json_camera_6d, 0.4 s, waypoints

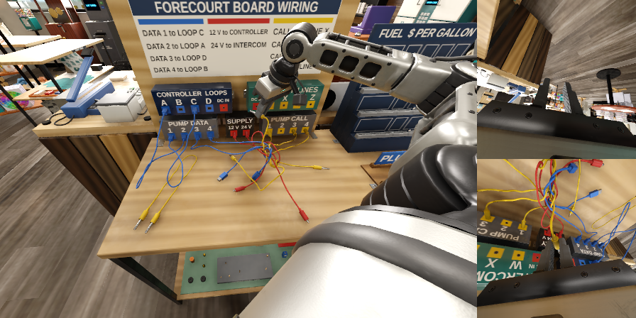R 70 -145 538, -27 46 84, -75 45 -49, 12. L -512 156 169, -41 22 88, -77 44 -47, 27. Base. Head -40 43. Camera 472, 0 -73 -68
{"right": {"position": [0.070, -0.145, 0.538], "rotation": [0.609, 0.762, -0.222, -0.745, 0.454, -0.488], "gripper": 0.012}, "left": {"position": [-0.512, 0.156, 0.169], "rotation": [0.489, 0.872, 0.011, -0.768, 0.436, -0.469], "gripper": 0.027}, "base": [0.000, 0.000, 0.000], "head": [-0.696, 0.751]}

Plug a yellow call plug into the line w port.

{"right": {"position": [0.095, -0.175, 0.529], "rotation": [0.378, 0.867, -0.323, -0.910, 0.285, -0.300], "gripper": 0.000}, "left": {"position": [-0.512, 0.156, 0.169], "rotation": [0.489, 0.872, 0.011, -0.768, 0.436, -0.469], "gripper": 0.027}, "base": [0.000, 0.000, 0.000], "head": [-0.694, 0.751]}
